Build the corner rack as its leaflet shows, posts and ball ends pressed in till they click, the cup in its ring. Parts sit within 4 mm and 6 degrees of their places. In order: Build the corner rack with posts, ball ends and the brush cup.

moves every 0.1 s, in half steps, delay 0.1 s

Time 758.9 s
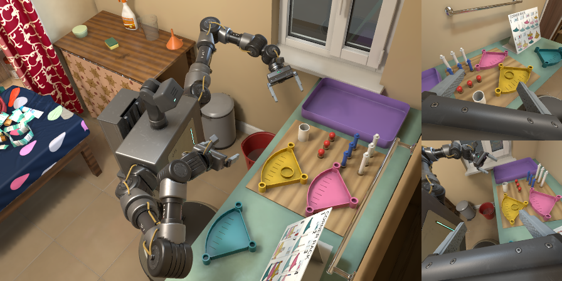C549 R485764467542555572585504447110e449744358 L558796566531543415406524478110e473755645

hold
R500496500 L500496500
R500486500e500486500 L500486500e500486500
R500472500e500472500 L500472500e500470500
R500460500e500460500 L500460500e500460500
R497450500e498454501 L499450498e498458501
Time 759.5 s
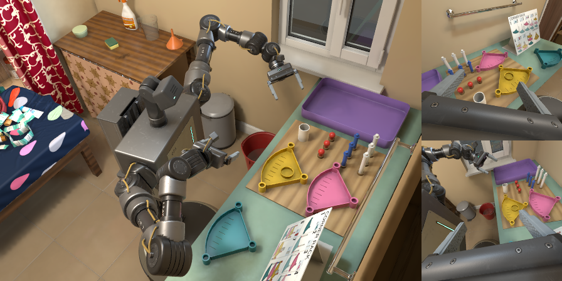C549 R485760467542555572585504447110e449741358 L558792566531543415406524478110e473752645

R499448498e498452501 L499448498e498456501
R500452500e500454500 L498452501e500454500
R500456500e500454500 L500454500e500454500
R500454500e500454500 L500452500e500454500
R500454500e500454500 L500454500e500454500
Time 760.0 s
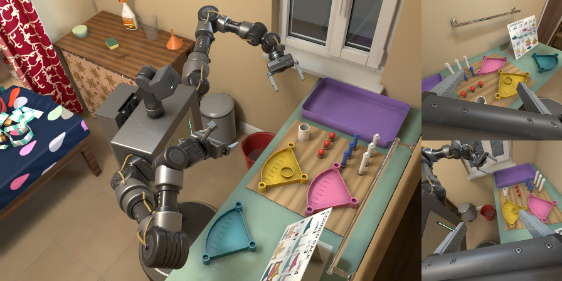C549 R485747467542555572585505447110e449729358 L558779566531544415406524478110e473740645

R500454500e500454500 L500454500e500454500
R498454501e500454500 L500454500e500454500
R500456500e500456500 L500456500e500456500
R500456500e500458500 L500456500e500456500
R500460500e500460500 L499460498e500458500
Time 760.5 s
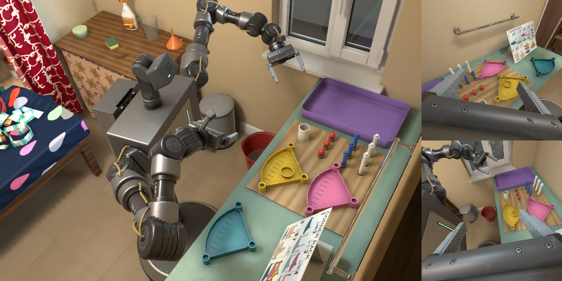C549 R485735467542555572585505447110e449717358 L558768566531544415406524478110e473729645

R499464498e502462499 L499464498e500460500
R499472498e503466498 L500472500e503462500
R500484500e502478499 L500484500
hold
hold
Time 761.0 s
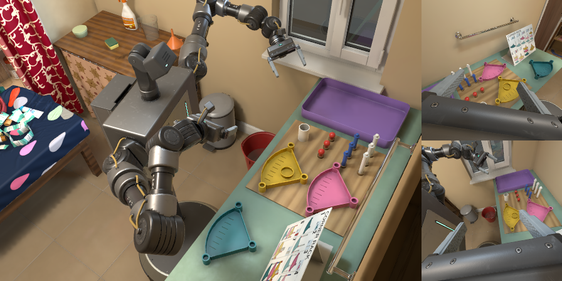C549 R485728467542555572585504447110e449708358 L558761566531544415406524478110e473719645

hold
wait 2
B500500498
B500500493
B500500485
B500500478
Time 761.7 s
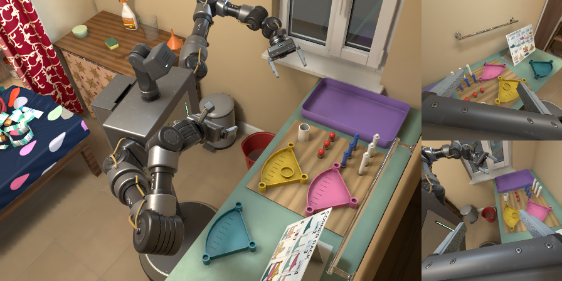C549 R485728467543555572584504447110e448708357 L559761565530543415405524479110e474719644

L500498497 B500500471
R498500497 B500500465
L500500497 B500500459
B500500453
B500500447
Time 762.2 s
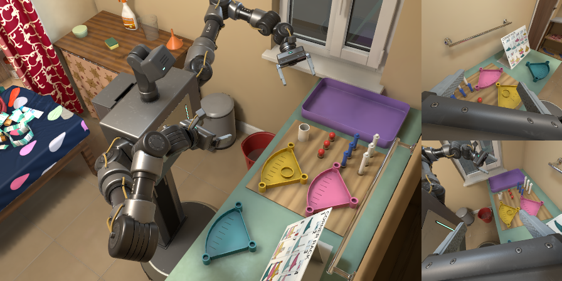C549 R480728459551555567578504437110e431708354 L565761548520543412404524490110e490719637

L499498498 B500500442
B500500437
B500500433
L499500498 B500500428
B500500424
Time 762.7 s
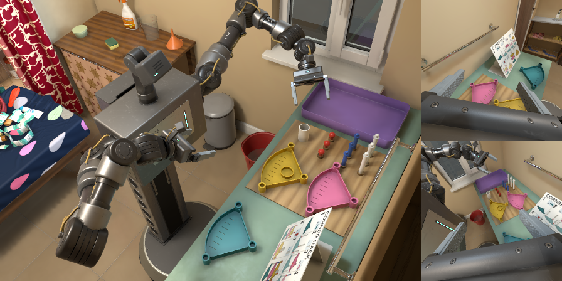C549 R469728445564555554562505422110e398708354 L572761513500544410404524511110e519719616

B500500421
B500500419
L499498498 B500500417
R497498500 B500500416
B500500414
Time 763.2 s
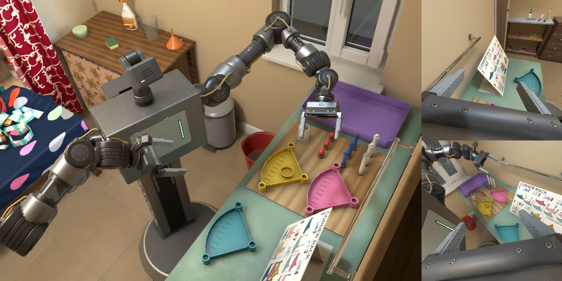C549 R450728431577555533536505407110e356708365 L568761466474544414411524539110e548719580

B500500415
B500500415
B500500416
B500500417
B500500418
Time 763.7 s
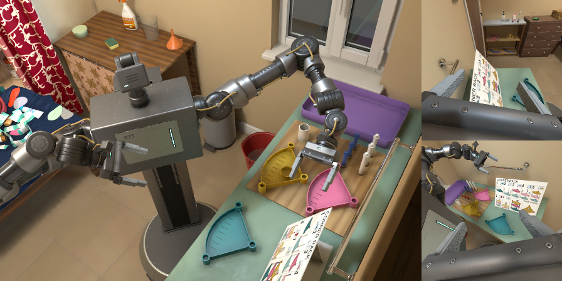C549 R426728423583555507505505400110e315708391 L549761419448544426428524565110e566719534

B500500421
B500500424
B500500429
L501500502 B500500433
B500500437
